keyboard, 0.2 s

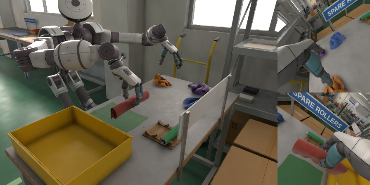R -29 440 859, 1 100 -1, 79 -1 -62, 35, tips 21 25 154, 30 81 155, 5 81 155. L 224 422 1388, -1 100 0, -82 -1 57, 119, tips 22 14 152, 30 -130 154, 6 -130 154. Base. Camera 1465, 0 42 91, 100 -1 0

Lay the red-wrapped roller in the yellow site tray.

R> a23 r1 s37 x15
